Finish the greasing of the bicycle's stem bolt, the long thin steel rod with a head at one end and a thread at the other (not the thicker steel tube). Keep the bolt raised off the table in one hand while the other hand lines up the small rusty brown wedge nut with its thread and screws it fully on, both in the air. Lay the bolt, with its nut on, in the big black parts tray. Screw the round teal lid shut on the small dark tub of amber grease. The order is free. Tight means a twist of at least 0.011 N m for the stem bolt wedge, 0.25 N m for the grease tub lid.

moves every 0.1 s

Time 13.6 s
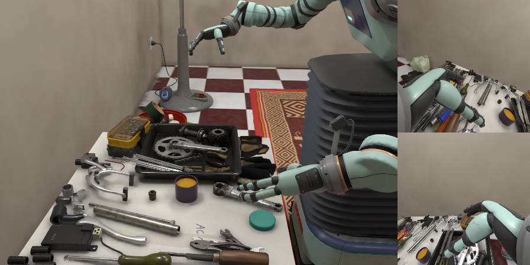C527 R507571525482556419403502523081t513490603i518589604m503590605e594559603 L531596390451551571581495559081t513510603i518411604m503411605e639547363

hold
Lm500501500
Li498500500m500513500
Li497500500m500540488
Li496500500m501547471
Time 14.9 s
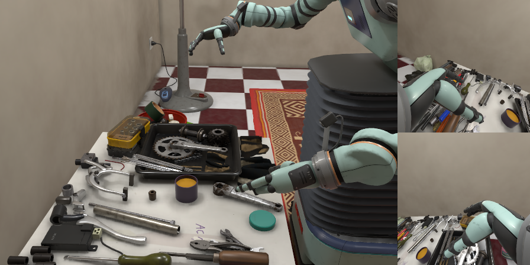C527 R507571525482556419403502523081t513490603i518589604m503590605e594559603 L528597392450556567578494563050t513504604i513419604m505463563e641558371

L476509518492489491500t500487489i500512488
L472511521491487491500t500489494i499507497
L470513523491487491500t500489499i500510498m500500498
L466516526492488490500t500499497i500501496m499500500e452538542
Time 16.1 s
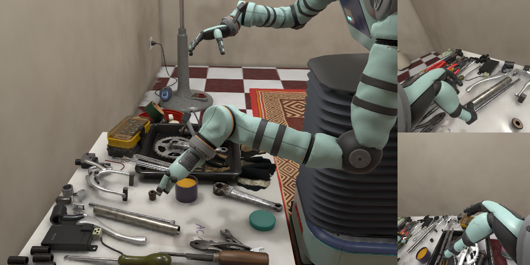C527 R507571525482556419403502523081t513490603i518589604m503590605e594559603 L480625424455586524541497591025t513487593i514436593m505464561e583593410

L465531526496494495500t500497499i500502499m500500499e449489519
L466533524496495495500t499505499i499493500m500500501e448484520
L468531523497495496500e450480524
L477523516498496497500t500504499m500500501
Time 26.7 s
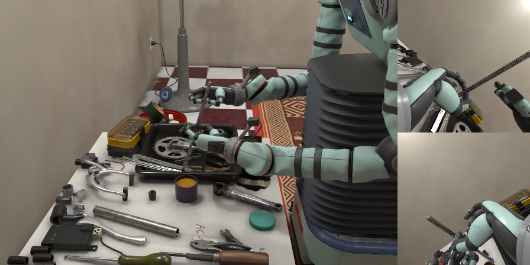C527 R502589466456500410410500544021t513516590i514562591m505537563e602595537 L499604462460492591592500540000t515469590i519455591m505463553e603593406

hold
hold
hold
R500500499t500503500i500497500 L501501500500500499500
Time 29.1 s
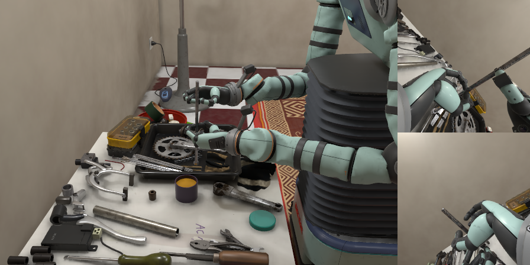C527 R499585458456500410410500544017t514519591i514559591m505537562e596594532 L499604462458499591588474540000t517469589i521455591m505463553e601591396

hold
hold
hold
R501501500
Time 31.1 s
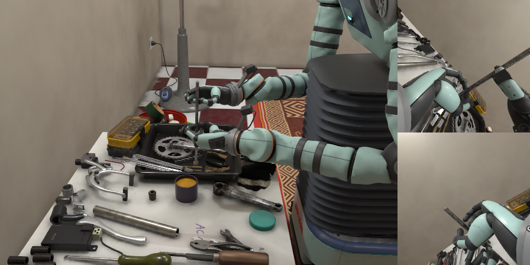C527 R499585457456500410410500544010t514523590i514555592m505536562e596594531 L499604462458499591588474540000t517469589i521455591m505463553e601591396

Rt501504500i501495500
hold
Rt500503500i500495500
Rt500502500i500495500
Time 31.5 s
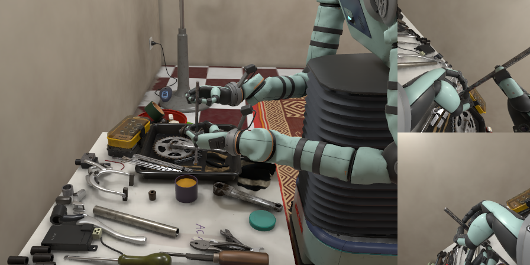C527 R499585457456500410410500544004t515527590i515550592m505536562e596594531 L499604462458499591588474540000t517469589i521455591m505463553e601591396

Rt500502500i501495500
Rt500502500i501495500
Rt500503500i501495500
Rt500500499i500499499
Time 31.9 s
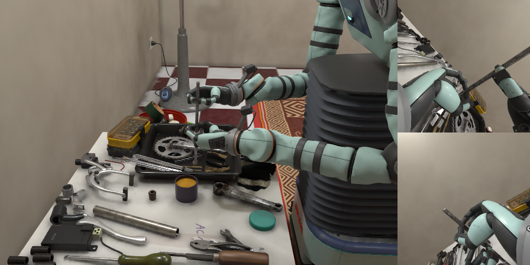C527 R499585457456500410410500544000t515528591i516545593m505536562e596594531 L499604462458499591588474540000t517469589i521455591m505463553e601591396

Rt500502498i500498497m500500499
Rt501505497i501496496m500500497
Ri501495497
Rt501506498i501495498m500500497
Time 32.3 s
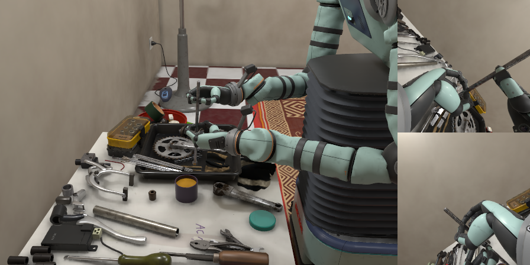C527 R499585457456500410410500544000t515529590i516545591m505536560e596594531 L499604462458499591588474540000t517469589i521455591m505463553e601591396

Rm500500497
Ri500495498
Ri500494497m500500497
Ri501494497
Rt500507497i501493496m500500497 Lt502494497
Rt501508496i502492495 Lt501498499i498502499
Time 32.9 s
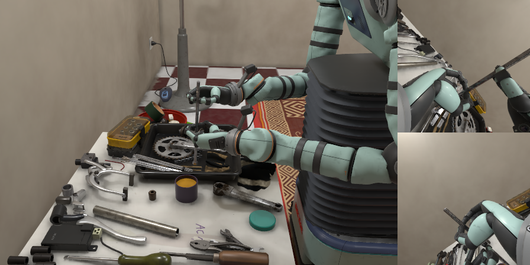C527 R499585457456500410410500544000t515529590i516545591m505537555e596594531 L499604462458499591588474540000t517469589i521455591m505463553e601591396

Rt501509496m500500498 Lt500501500i500499500
Rm500501498 Lt500501500i501499500
Ri502492496 Lt500502500i501498500
Lt500502500i501498500
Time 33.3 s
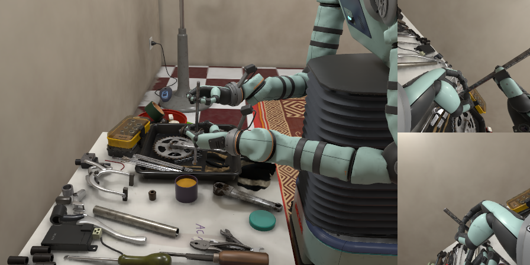C527 R499585457456500410410500544000t515530590i516545591m505537553e596594531 L499604462458499591588474540001t516471590i522453591m505463553e601591396

Lt500506500i500492500m500501503
Lt498511500i497487500m500501506
Lt498510501i496487500m500501507
Lt498508502i495491501m500500505
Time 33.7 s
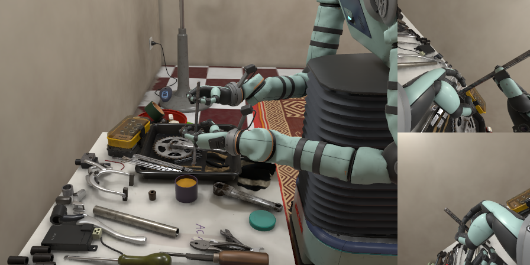C527 R499585457456500410410500544000t515530590i516545592m505538553e597594531 L499604462458499591588474540016t515481590i520442591m505464558e601591396

Lt498503500i495496500m500500504
hold
hold
Li498500500
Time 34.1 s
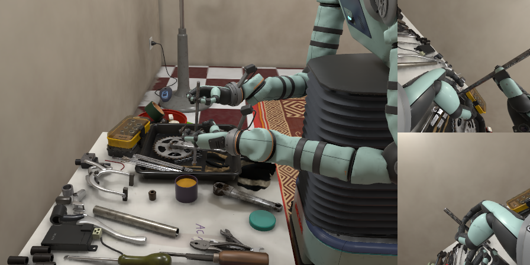C527 R499585457456500410410500544000t515530590i516545592m505538553e597594531 L499604462458499591588474540020t513483590i515438591m505464562e601591396

hold
L502500497
L503501494
L505501490m500500501
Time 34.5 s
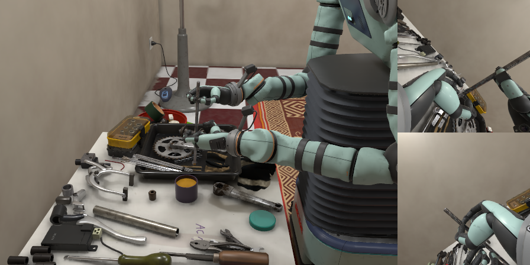C527 R499585457456500410410500544000t515530590i516545592m505538553e596594531 L499604461458499591588474540020t513483590i514438591m505464562e601590395

R501500501 L507500487
R502500502 L507500485
R503501503 L507501485
R504501506 L506501486499500499500
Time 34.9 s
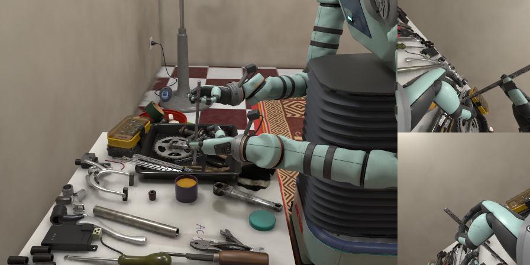C527 R500585458456500410410500544000t515530590i516545592m505538553e597594531 L502605454458499591588474540020t513483590i514438591m505464563e605588390

R505500509 L503500488497500498500
R507500512 L499501492492500497500
R508500515 L495500496487500495500e482490480
R510500519 L492500499485500493500e473488478
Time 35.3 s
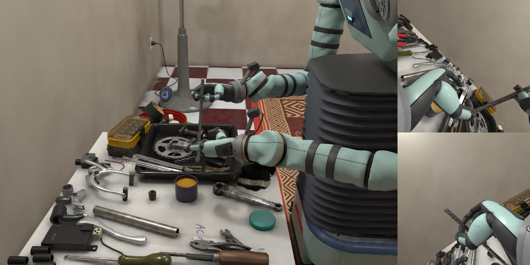C527 R502585463456500410410500544000t515530590i516545592m505538553e599595537 L502605451459512590586473543020t513483590i514438591m505464563e602585383

R511500522 L490500499484499493500e469488481
R512500524 L490500500484499493500e468489485
R512499525 L490500500483500492500e467489489
R513499526 L489502500483500492500e467491494
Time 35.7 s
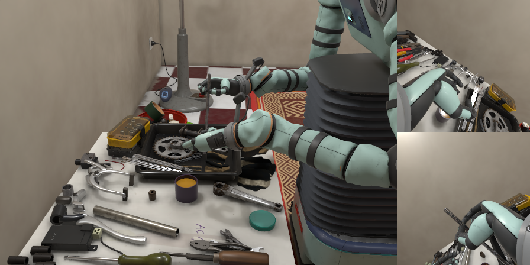C527 R507585474456500410410500544000t515530590i516545592m505538553e604594547 L497606450461538584583474550020t513483590i514438591m505464563e589580376

R513500526 L488504500483500493500e468492499
R512500526 L487506500483500493500e469494503
R512499525 L487506500483500492500e469496507
R511500522i502491494 L487508500483499492500e470498511
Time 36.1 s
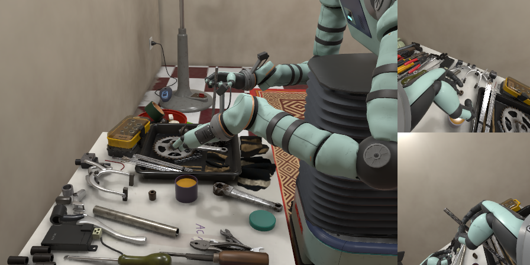C527 R512584485456500410410500544000t515530590i516545592m505538553e610592558 L492609449467562571580478556020t513483590i514438591m505464563e576578377

R509500519 L485509500483499492500
R507500514 L485511501484500492500
R505500508 L485513501484500493500
L485515501483500493500
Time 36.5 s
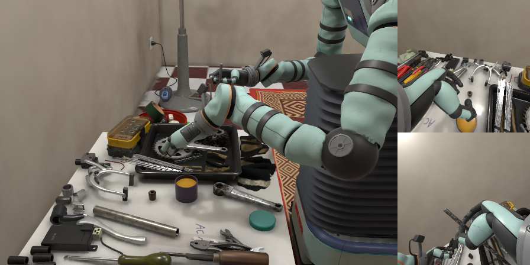C527 R515584492456500410410500544000t515530590i516544591m505538553e614591563 L485614449475581554577483562020t513483590i514438591m505464563e564577384

R501500501 L484517500483499492500
L484519501483499492500
L484520501484500493500
L485522501484500493500e477495529
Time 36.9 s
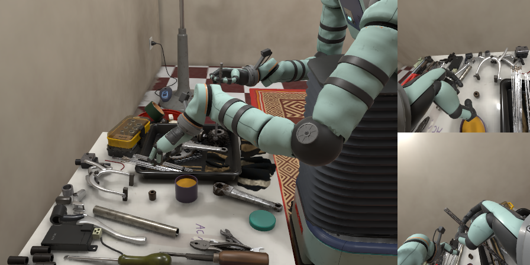C527 R515584492456500410410500544000t515530590i516544591m505538553e615591563 L478623448486594531575490565020t513483590i514438591m505464563e554577395

L484524501483499493500e477494532
L483526501484499493500e478493536
L484527501485500493500
L489520500488500495500
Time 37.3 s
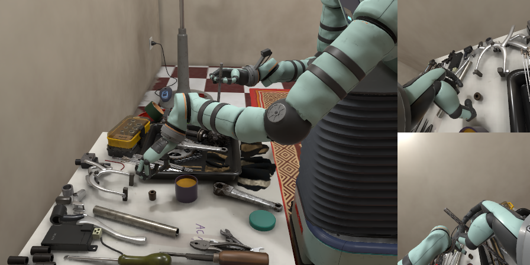C527 R515584492456500410410500544000t515530590i516544591m505538553e615591563 L471635448497600508574497568020t513483590i514438591m505464563e544574410

L493512500493500498500
L496506500496500499500
L499503500
hold
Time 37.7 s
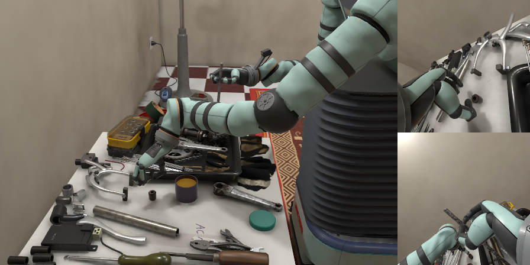C527 R515584492456500410410500544000t515530590i516544591m505538553e615591562 L469638447501600500574500568020t513483590i514438591m505464563e541573416

hold
hold
hold
Lt500501501i500499501
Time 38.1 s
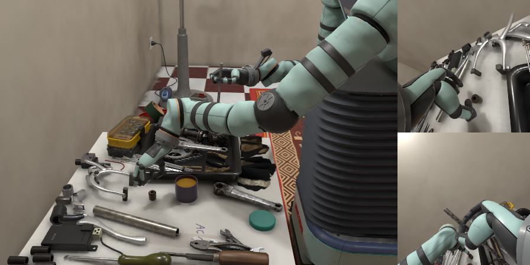C527 R515584492456500410410500544000t515530590i516544591m505538553e615591563 L469638447500600500574500568020t513483590i514438591m505464563e541573416

Lt501505507i500493508m499499509
Lt502514513i501483513m498488529
Lt500522512i503479511m498469539
Lt501522506i504484505m499451532
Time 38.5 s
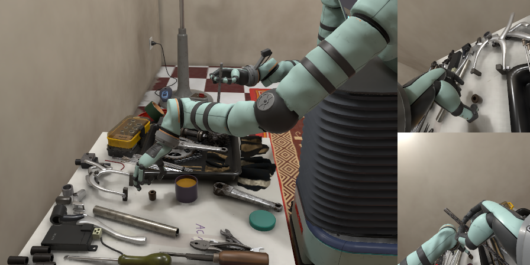C527 R515584492456500410410500544000t515530590i516544591m505538553e615591563 L469638447500600500574500568046t515496602i514421604m504455590e541573416

Lt499514501m500463515
Lt499506499i502496499m500477502
Lm500488499
Lt499501500
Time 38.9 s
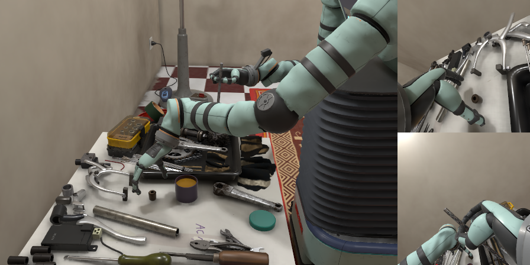C527 R515584492456500410410500544000t515530590i516544591m505538553e615591563 L469638447500600500574500568081t513510603i517412604m503415605e541573416

hold
L500501500t500493501i500505501m500504500
L500502500t500486501i500512501m500510500
L501504500t500485501i500516501m500513500
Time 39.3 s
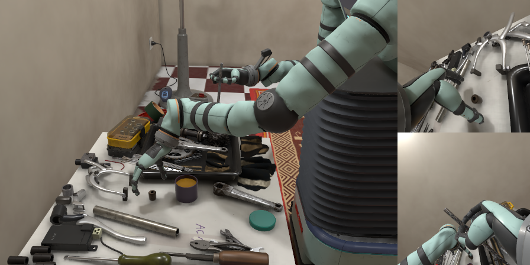C527 R515584492456500410410500544000t515530590i516544591m505538553e615591563 L469639447500600500574500568076t513504604i518417605m503415605e541573417

L501507500t500488500i500514500m500513500
L501510500t500488500i500513500m500513500
L501511499t500487500i500512500m500512500
L500511499t500493500i500505500m500512500
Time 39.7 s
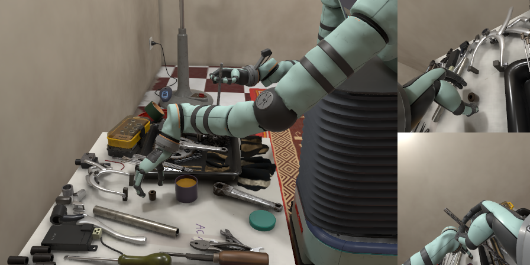C527 R515584492456500410410500544000t515530590i516544591m505538553e615591563 L469643447500600500574500568043t513488605i518434605m503431605e541573418

L500511500t500496500i500505500m500505500
L501510500t500497500m500505500
L501508500t499500500i500501500m500499500
L500507500t500496499i500502500m500502500
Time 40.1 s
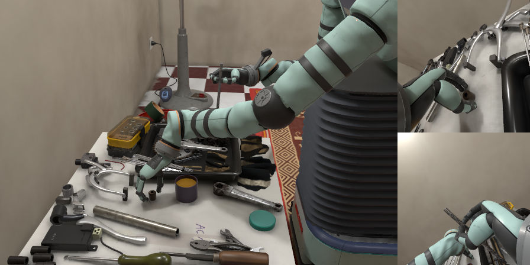C527 R515584492456500410410500544000t515530590i516544591m505538553e615591563 L469647447500600500574500568033t513484605i518439605m503438605e541573421

L500506500t500499500i500501500
L501504500t500496500i500502500m500501500
L501502500t501491498i500506499m500503499
Lt500499500i500499500m500501500
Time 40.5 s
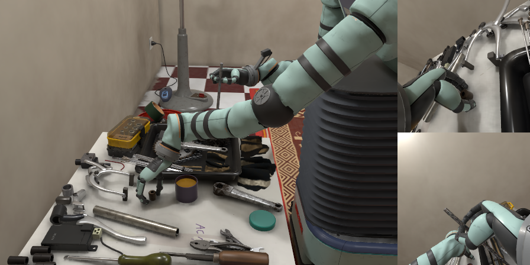C527 R515584492456500410410500544000t515530590i516544591m505538553e615591563 L469649447500600500574500568027t513480604i517441605m503439605e541573423

Lt500502500i500498500
Lm500499501
Lt500500501i500501500m500501500
Lt500496500i500504500m500505500
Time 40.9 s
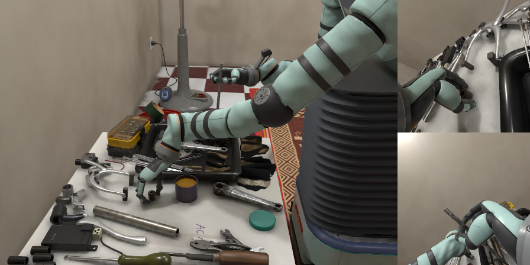C527 R515584492456500410410500544000t515530590i516544591m505538553e615591563 L469649447500600500574500568028t513481604i517440605m503440605e541573423

hold
Lt500495500i500504500m500505500
Lt500496500i500504500m500505500
Lm500505500
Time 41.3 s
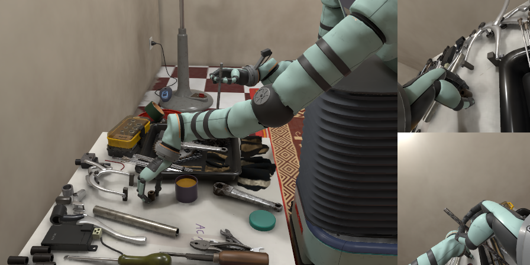C527 R515584492456500410410500544000t515530590i516544591m505538553e615591563 L469649447500600500574500568017t513476604i517445605m503446605e541573423

Lt500496500i500504500m500505500
Lt500501500i500504500m500499500
Lt500499500i500501500m500501500
Rt503508497 Lt500493498i500502499m500503499
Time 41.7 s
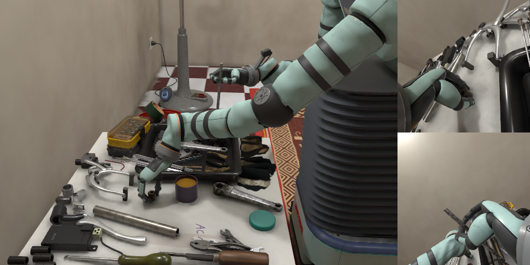C527 R515584492456500410410500544000t515530590i516544591m505538553e615591563 L469649447500600500574500568017t513476605i518447605m503447606e541573423

Lt501487496i500505498m500505498
Lt501489497i500504499
Lt501489497i500506498
hold
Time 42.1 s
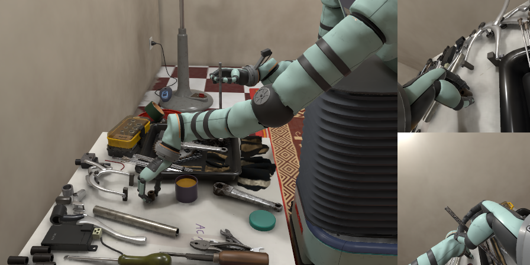C527 R515584492456500410410500544000t516530590i516544591m505538553e615591563 L469649447500600500574500568014t513474604i518447605m503448605e541573423

Lt500490497
hold
hold
L500497500
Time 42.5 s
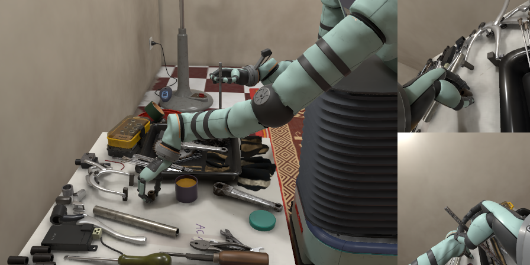C527 R515584492456500410410500544000t516530590i516544591m505538553e615591563 L469649447500600500574500568014t513474604i518448605m503448605e541573423

L501493500
L501488499
L502484499
L506478497e502501481
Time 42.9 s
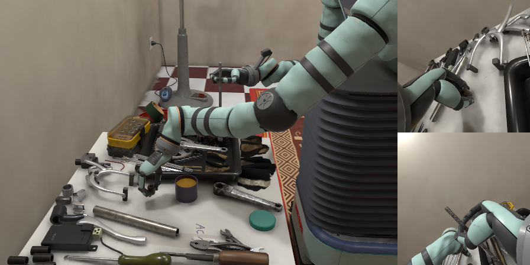C527 R515584492456500410410500544000t516530590i516544591m505538553e615591563 L470642447500600500574500568014t513474604i518448605m503448605e542573419

L512474494t500489496e505503476
Rt500509496 L519472491500498500500t500487496i499507498m501505498e512507474
L526472488500496500500t501486496i499508498m501506498
L531476486500493500500t501485495i499509497
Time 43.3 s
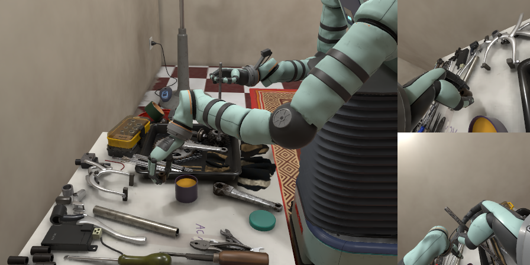C527 R515584492456500410410500544000t515530590i516544591m505538553e615591563 L479630443499600501571500571014t513474604i518447605m504448605e547577407

L532481485499491499500
L526487487499492499500
L518493491499495500500
L509498496499497500500e505503498
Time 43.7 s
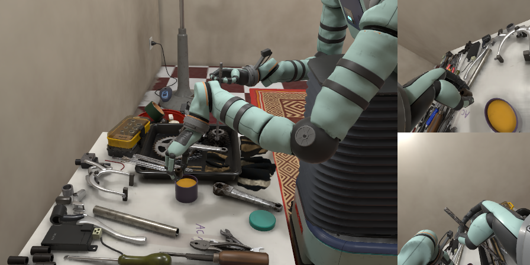C527 R515584492456500410410500544000t515530590i516544591m505538553e615591563 L489625438499600500564500577013t513474604i518448605m504448605e557582403

L503500499t501488497i500507498
Lt500490497i500505498m500505498
hold
hold
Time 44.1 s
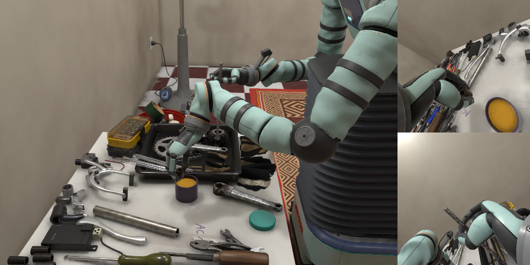C527 R515584492456500410410500544000t515530590i516544591m505538553e615591563 L489625438500600500563500578014t513474604i518447605m504448605e557582403

hold
L501501500
hold
hold
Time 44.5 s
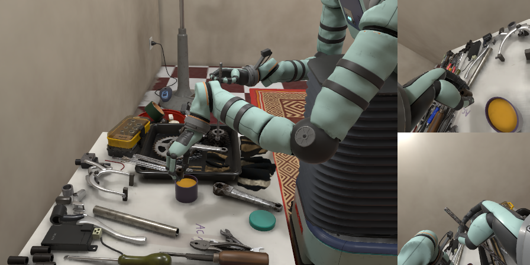C527 R515584492456500410410500544000t515530590i516544591m505538553e615591563 L489625438500600500563500578014t513474604i518447605m504448605e557582403

hold
R501502500 L500499500
Re501495498 L500495500e499493501
R500502500e503491494 L500490500e500486501
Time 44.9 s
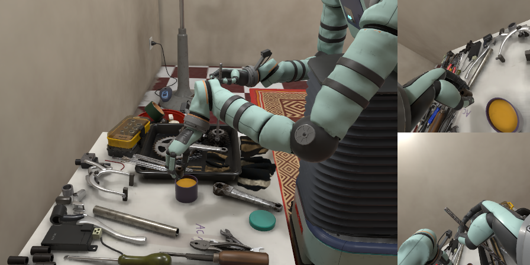C527 R515584492456500410410500544000t515530590i516544591m505538553e615590562 L489623438500600500563500578014t513474604i518447605m504448605e557582403

Re507487488 L501486500e500479501
Re509484484 L501485500e500476501
Re509481481 L500483500e501472501
Re509479478 L500482500500500501500i499506499e501469502
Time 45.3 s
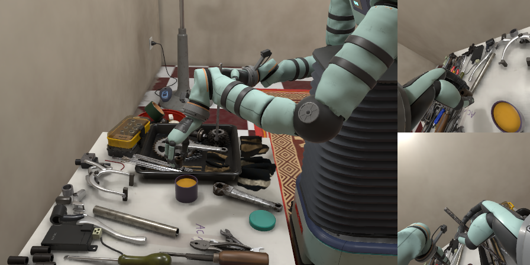C527 R515584492456500410410500544000t515530590i516544591m505538553e619583555 L489615438499600500563501578014t513474604i518447605m504448605e557571404

Re508478476 L501482500t501487496i499507498e501468502
Re506477477 L501482500t501486495i499508497m500506497e502468503
Re503478480 L501483500t501485495i500509497e502470504
R501501500e502479483 L501485501501500499500e501472504
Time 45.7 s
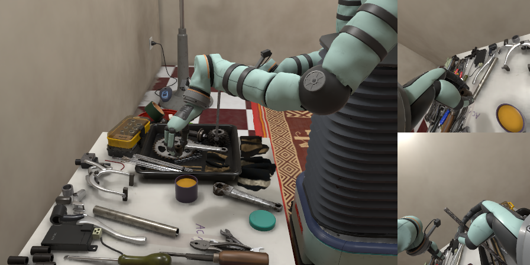C527 R515584492456500410410500544000t515530590i516544591m505538553e622574544 L489607438499600500563501578013t513474604i518448605m503448605e558557405

Re500482486 L501488500e501476503
R501500500e499485490 L501490500e501481503
Re499490494 L502494500t500488496i499507498e501487502
R500499500 Lt500490497i499505498m501505498e500492501
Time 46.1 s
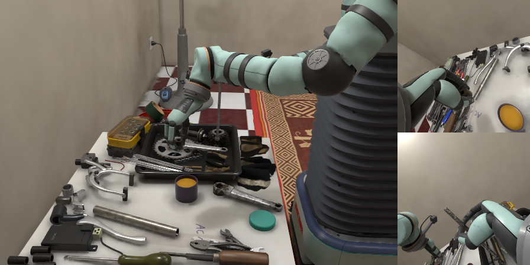C527 R515584492456500410410500544000t515530590i516544591m505538553e623567539 L489604438500600500563500578013t513474604i518447605m503448605e559549406

R500500500
L500500500
Lt500490497
L501499500500500500500
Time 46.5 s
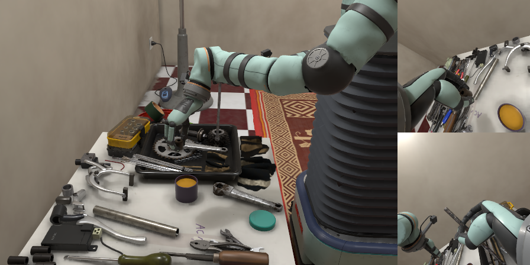C527 R515584492456500410410500544000t515530590i516544591m505538553e623566539 L489604438500600500563500578014t513474604i518447604m504448605e559548406

L501499500
L500498500
R500501500e498496498 L500494500e499494501
R500500500e498492495 L500492500e500489502
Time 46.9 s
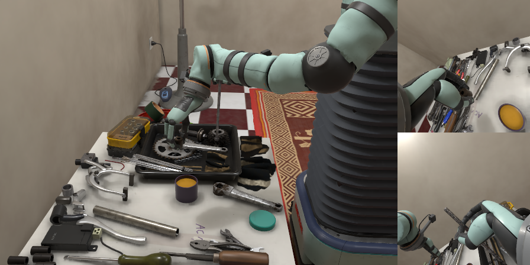C527 R515584492456500410410500544000t515530590i516544591m505538553e622566538 L489602438500600500563500578014t513474604i518447604m504448605e559548406

R501498500e498491496 L501494500e500489503
L502499500
hold
L500501500
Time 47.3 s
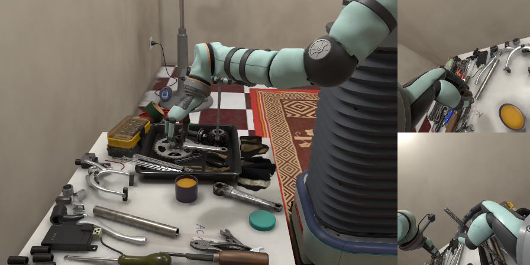C527 R515584492456500410410500544000t515530590i516544591m505538553e622564537 L489602438500600500563500578014t513474604i518447604m504448605e559545407

hold
R501500500
hold
Re497500511
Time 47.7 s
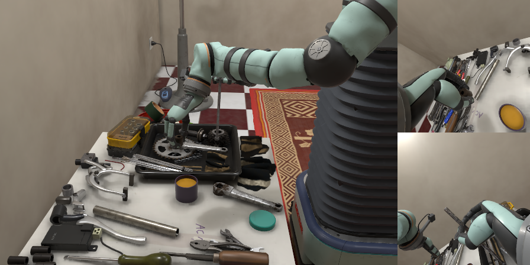C527 R515584492456500410410500544000t515530590i516544591m505538553e622564537 L489601438500600500563500578014t513474604i518447604m504448605e559545407

Re494500519
Re493500520
Re493499518
Re493499516
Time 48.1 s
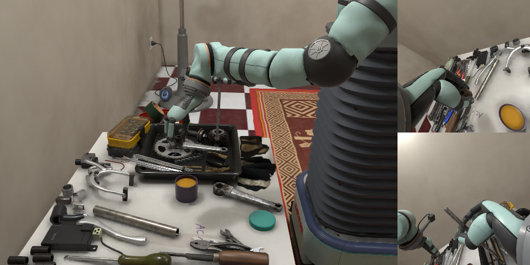C527 R515584492456500410410500544000t515530590i516544591m505538553e619563545 L489601438500600500563500578014t513474604i518447604m504448605e559545407

Re493498515
Re492498515
Re491498516
Re491498516
